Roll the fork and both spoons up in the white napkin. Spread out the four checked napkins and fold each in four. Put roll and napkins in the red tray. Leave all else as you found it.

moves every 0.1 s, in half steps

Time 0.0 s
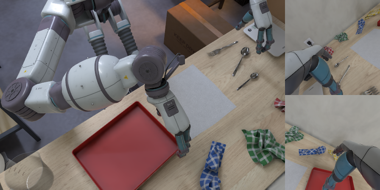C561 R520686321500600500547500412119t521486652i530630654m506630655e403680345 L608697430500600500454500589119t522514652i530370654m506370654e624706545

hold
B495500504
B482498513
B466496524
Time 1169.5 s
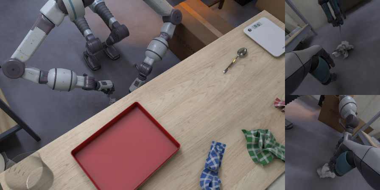C561 R430903485500600500591500541000t521549652i530560654m506562654e310794461 L480926494500600500556500583026t522465653i529419654m506419654e551832607

hold
hold
hold
hold
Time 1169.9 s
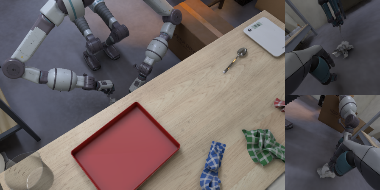C561 R430903485500600500591500541000t521549652i530560654m506562654e310794461 L480926494500600500556500583026t522465653i529419654m506419654e551832607

hold
hold
hold
hold
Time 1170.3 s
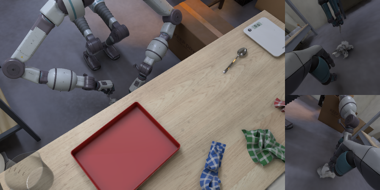C561 R430903485500600500591500541000t521549652i530560654m506562654e310794461 L480926494500600500556500583026t522465653i529419654m506419654e551832607

hold
hold
hold
hold
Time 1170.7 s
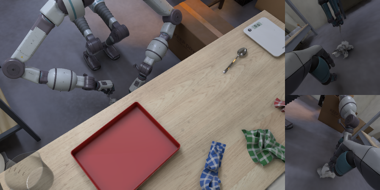C561 R430903485500600500591500541000t521549652i530560654m506562654e310794461 L480926494500600500556500583026t522465653i529419654m506419654e551832607

hold
hold
hold
hold
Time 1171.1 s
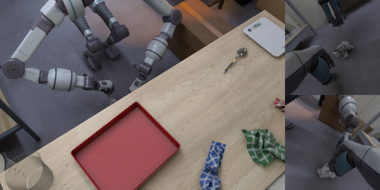C561 R430903485500600500591500541000t521549652i530560654m506562654e310794461 L480926494500600500556500583026t522465653i529419654m506419654e551832607

hold
hold
R502504500t502511497i499492497
R504508498t502510497i499493497
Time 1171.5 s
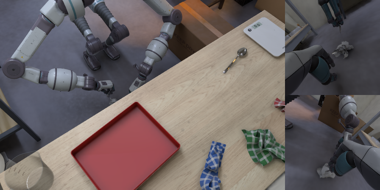C561 R431903485500600500591500541000t521549652i530560654m506562654e310795461 L480926494500600500556500583026t522465653i529419654m506419654e551832607

R504510498
R504510498
R504510498t502509497
R504510498i499494498m501496499
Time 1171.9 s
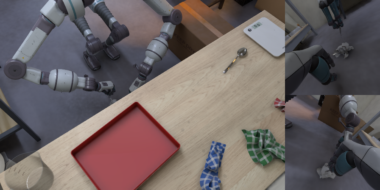C561 R432905484500600500591500541000t520549652i530561654m506561654e311796461 L480926494500600500556500583026t522465653i529419654m506419654e551832607

R502512498
R498498500
Ri499493497
Rm500496498
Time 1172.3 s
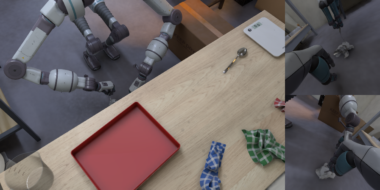C561 R431905484500600500591500541000t521548652i530561654m506561655e311796461 L480926494500600500556500583026t522465653i529419654m506419654e551832607

hold
hold
hold
hold
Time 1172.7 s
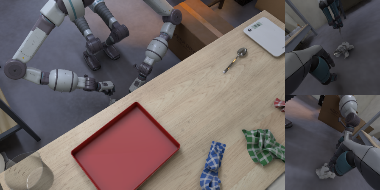C561 R432905484500600500591500541000t520548652i529561654m506561654e311796461 L480926494500600500556500583026t522465653i529419654m506419654e551832607

hold
hold
hold
hold
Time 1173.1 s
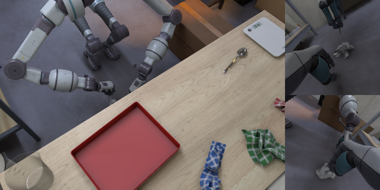C561 R432905484500600500591500541000t520548652i529561654m506561654e311796461 L480926494500600500556500583026t522465653i529419654m506419654e551832607

hold
hold
hold
R504500498502500504500
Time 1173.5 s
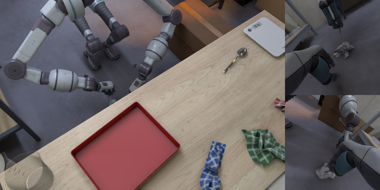C561 R431905484500600500591500541000t520548652i529561654m506561654e311796461 L480926494500600500556500583026t522465653i529419654m506419654e551832607

R511500495503500506500
R519500490505500511500
R521498488507500513500
R523498488507500513500m500497498
